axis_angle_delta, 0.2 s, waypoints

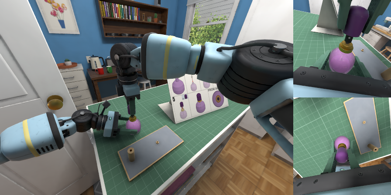R 581 -14 125, 0 0 -100, -97 -22 0, 32. L 581 -17 33, 0 -95 -30, -100 0 1, 70. Base. Camera 245 -16 372, 85 -16 -50, -18 -98 0

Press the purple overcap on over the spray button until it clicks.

right position: 0.0 0.0 -0.2; rotation: 0.47 -0.79 -0.39 0.2; gripper: 0.0
left position: 0.0 0.0 -0.2; rotation: 0.66 0.74 -0.09 0.3; gripper: 6.1
base: 0.0 0.0 0.0
